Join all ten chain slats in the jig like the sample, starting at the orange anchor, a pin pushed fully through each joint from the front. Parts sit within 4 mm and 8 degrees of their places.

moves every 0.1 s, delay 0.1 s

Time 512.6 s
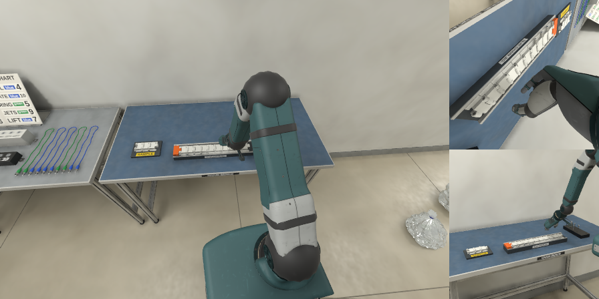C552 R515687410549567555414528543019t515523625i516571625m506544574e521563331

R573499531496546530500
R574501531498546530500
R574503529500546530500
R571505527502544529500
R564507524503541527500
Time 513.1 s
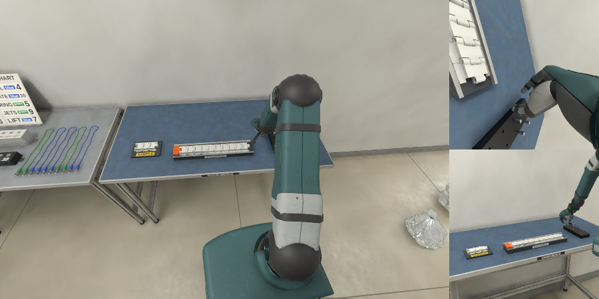C552 R551689424532593515470495595019t515523625i516571625m506544574e540569337

R553510519504536524500
R540512513504529521500
R526512508504522516500
R515510504503515511500
R507506501502507505500
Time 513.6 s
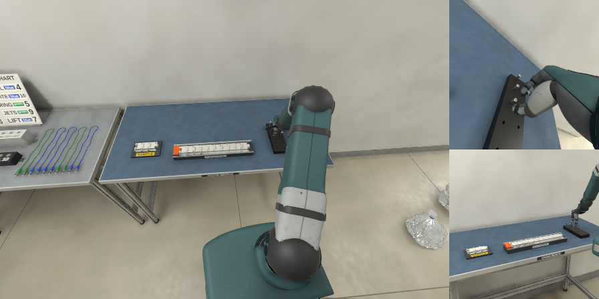C552 R568694430504599511522488597019t515523625i516571625m506544574e550578340

R503502500501502501500
hold
hold
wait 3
R498507502t500506500i499496500
R496513504500499500500
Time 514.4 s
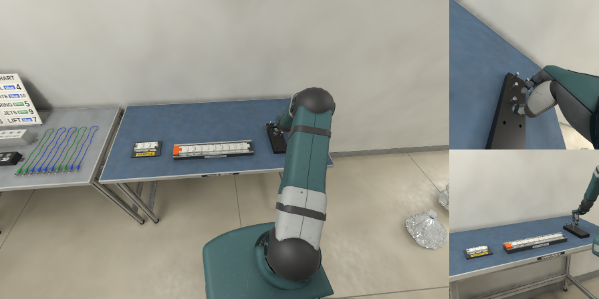C552 R569695431503599512524488596019t515523625i516571625m506544574e551579341

R497513503t500506500i500495500
R499508501t500505500i500495500
R500503500t500505500i500495500
Rt500505500i501495500
Rt500505500i501495500
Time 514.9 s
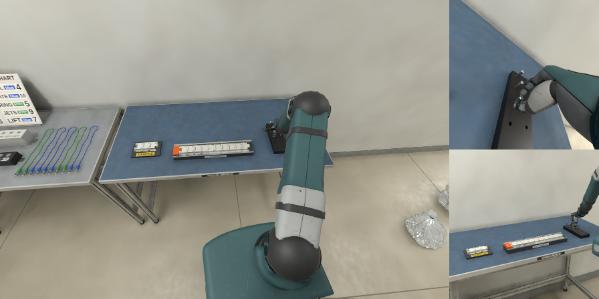C552 R568700432503599512523488597006t515532625i515563626m507544574e551583343

Rt500505500i501495500
R500500500t500505500i500495500
Rt500502500i500498500
Rt500505498i500495498m500500499
Rt500507497i501493497m500500497
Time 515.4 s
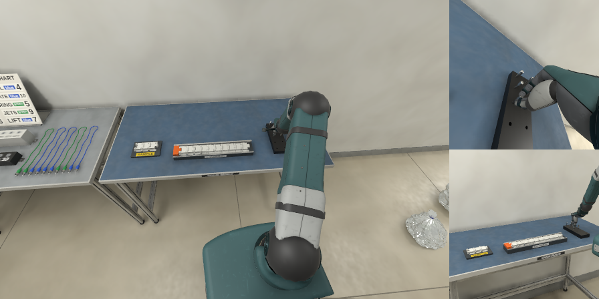C552 R568700432503599512523488597000t515537625i516559626m506544574e551583343

hold
Rt500508498i501493498m500500497
Rt501508498m500500497
Rm500500497
R500498500m500500497
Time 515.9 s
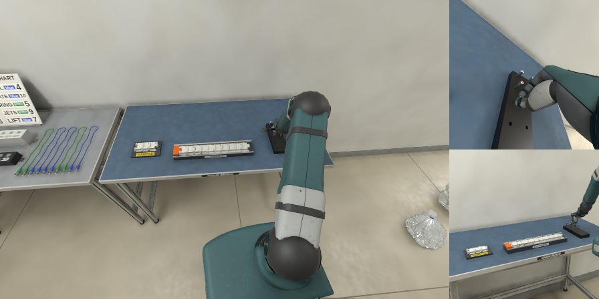C552 R568700432503599512523488597000t515537625i516558625m507544569e551583343

R500490500
R499481499500498499500m500500497
R491476496499490492500
R481477491498481485500
R463482483497469476500
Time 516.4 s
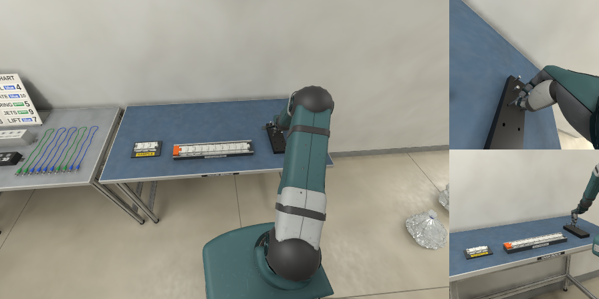C552 R565691430512599512508487599000t515537625i516558625m507544566e548575339

R447488475497461470500
R436493469499457468500
R431497466500455468500
R430500464501455468500
R430501463503455468500
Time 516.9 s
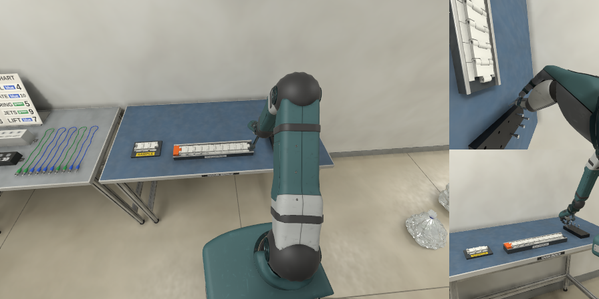C552 R535686415548579537433506574000t515537625i516558625m507544566e532564333

R430503462506455468500
R431505462507455469500
R432507462509455468500
R435508464511456469500
R438511466513458470500
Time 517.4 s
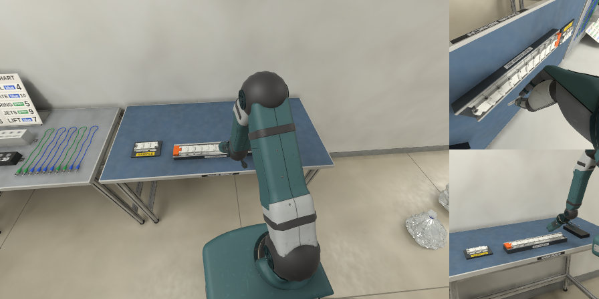C552 R500687397535542584414550511000t515537625i516558625m507544566e512563329

R444512468514460471500
R454513474514465474500
R464514480513471478500
R477514487510479483500
R487512492508486488500
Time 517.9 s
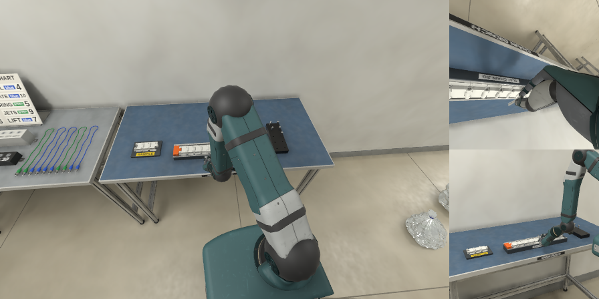C552 R477693386492514599447583484000t515538625i516558625m507544566e498572330

R495507496505492494500
hold
hold
R500500500
hold
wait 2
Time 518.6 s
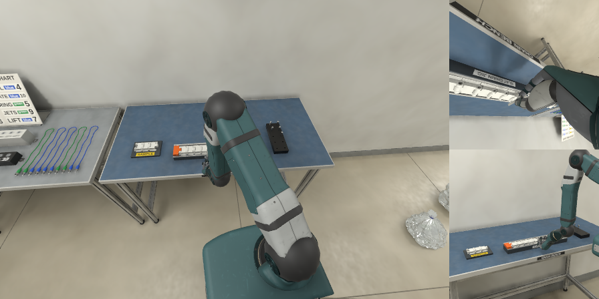C552 R475695385486510599452587484000t515538625i516558625m507544566e496574331

R500507501502500501500
R499515502503501503500
R499522504
R500525504501500500500
R500518504
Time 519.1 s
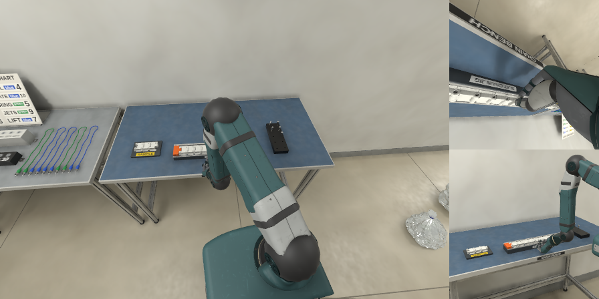C552 R475703386487507599450586487000t515538625i516558625m507544566e494584335

R499508505
R499501506500500499500
R500500506
R500500507500500499500
R500500508500500499500
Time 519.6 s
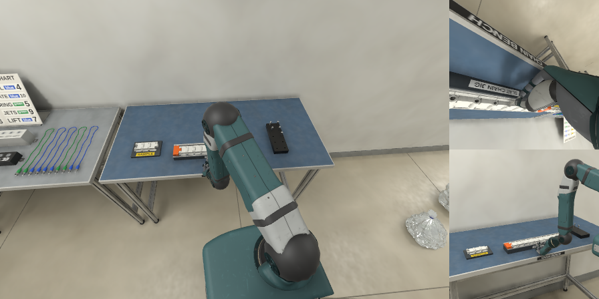C552 R475705389487507599452587488000t515538625i516558625m507544566e495586336

R499500508500500499500
R499500508500500499500
R500500505
R500499503
hold
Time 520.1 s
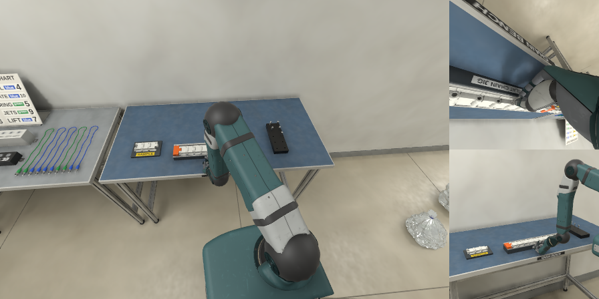C552 R474705393487507599453587488000t515538625i516558625m507544566e495586337

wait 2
Rt500504499i501496499
Rt499500500i500499500
Rt500498500i500502500
Rt500496500i499504500
Rt500496500i499504500
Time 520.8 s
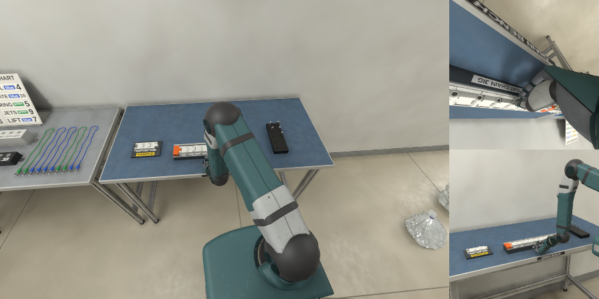C552 R474705393487507599453587488001t515536625i516559626m507544566e495586337

hold
Rt500497500i500501500m500500502
Rm500501504
Rm500500504
Rm499501504
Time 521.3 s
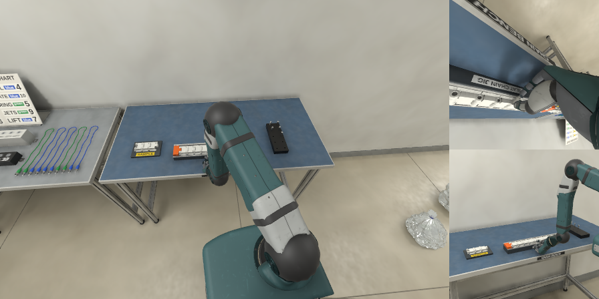C552 R474705393487507599453587488007t515531625i515563626m507544568e495586337

Rm499500502
Rm500500502
Rm500500502
Rm500500502
R500500498m500500502
R501500494500499500500
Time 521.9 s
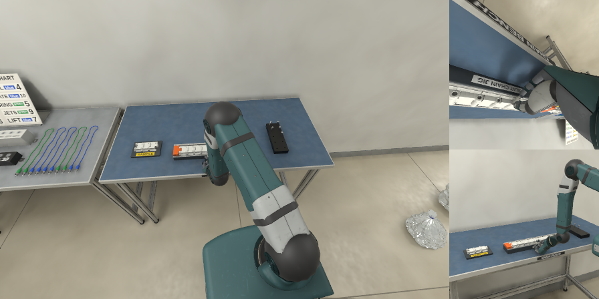C552 R474705392487507599453587488007t515531625i515563626m506544573e495586337

R501500491m500499501
R501500490500499500500
R502496493495498495500
R504489498488496487500
R505487501486496486500
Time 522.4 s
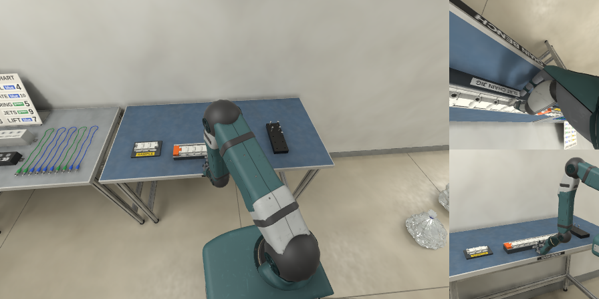C552 R475703389484516598461590479007t515531625i515563626m506543574e496580334

R503492503492497492500
R501498507498499498500
R500500509502501501500
R500499509
R500498508502501501500
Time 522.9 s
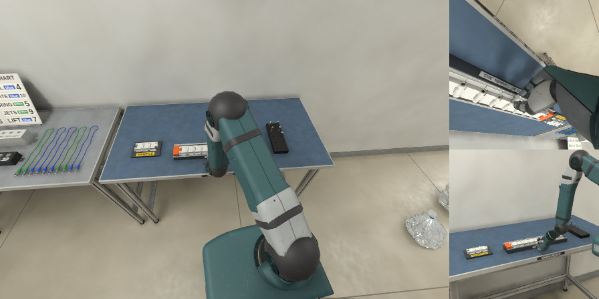C552 R476702392484521596467591474007t515531625i515563626m506543574e498576333

R500498508
R500499509
R499499508
hold
R500500502
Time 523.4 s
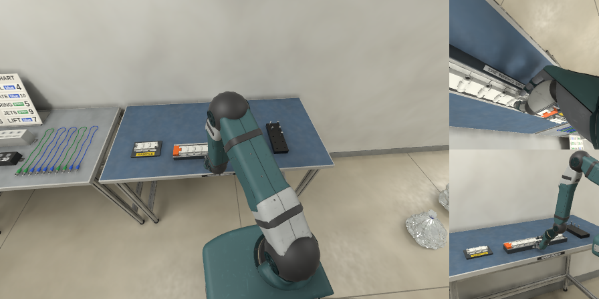C552 R475701396485520597467591476007t515531625i515563626m506543574e499577334

hold
hold
hold
hold
R501491494500499500500t500492500i499508500
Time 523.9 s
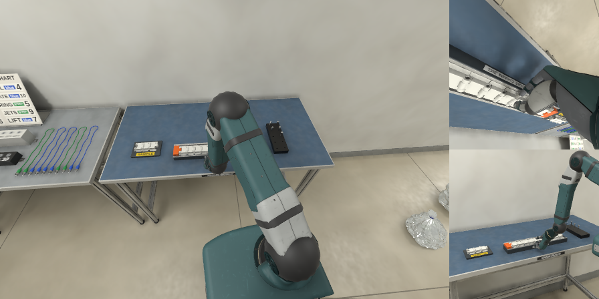C552 R475701396485521597467591476007t515531625i515562626m506543574e499577334

R503482489500500501500i499510499
R510474493496510508500i500507500
R519470503492522516500i500502500
R533473514489532523500
R546479520489539526500
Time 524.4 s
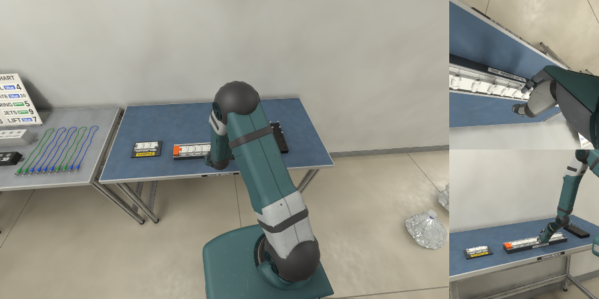C552 R484689395507529595443579480019t515523625i515571625m506543574e505564328

R554484524490541527500
R559488527491543527500
R562491528492543527500
R564493529493544527500
R565494529495543528500
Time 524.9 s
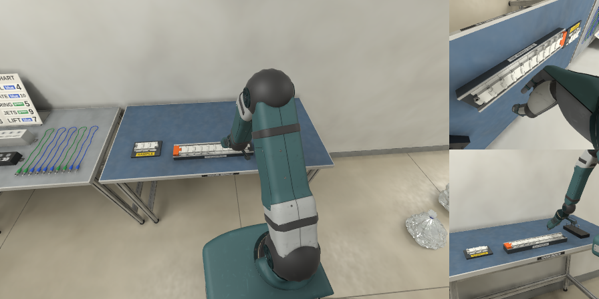C552 R516684408550559564414541529019t515523625i515571625m506543574e522560329

R567496528497544528500
R569499528499543528500
R569501528500543527500
R569503527501543528500
R568505526503542528500
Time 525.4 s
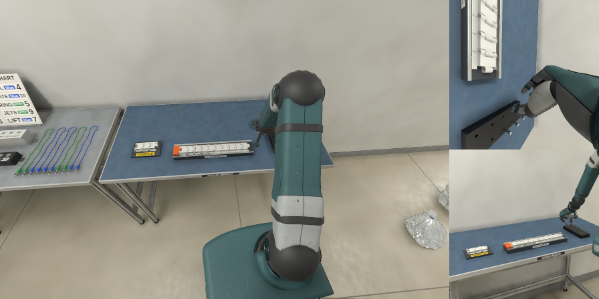C552 R551684421545587521451504587019t515523625i515571625m506543574e539565334

R564508523505540527500
R558511520506537525500
R548514516506533522500
R536516512505527519500
R523516507504520514500
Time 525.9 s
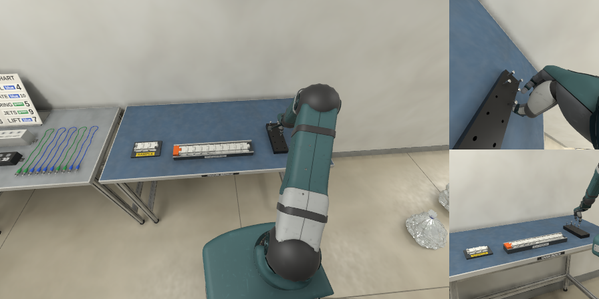C552 R577691430512599509516489598019t515523625i515571625m506543574e553577339

R513514503504514510500
R505508501503507505500
hold
R501500500500500500500
hold
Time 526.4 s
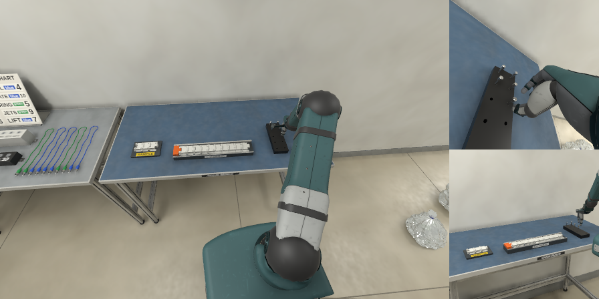C552 R580695431504599512530488595019t515523625i515571625m506543574e556581340

hold
hold
hold
R498507502t500507500i500495500
R497514503
R497514503t500507500i500495500
